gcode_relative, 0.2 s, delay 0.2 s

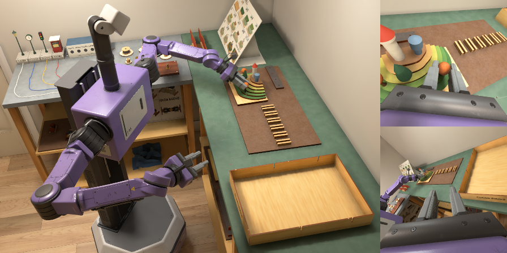R 504 -215 1115, 32 90 -30, 81 -42 -40, 30. L 464 480 933, 83 0 -56, 0 -100 0, 25. Base. Camera 854 -1019 2053, -32 67 -67, 93 37 -6

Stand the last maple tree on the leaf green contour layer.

T2 G91 G1 X-0.1 Y0.0 Z-0.4 A0.2 B-0.1 C0.0 S19.1
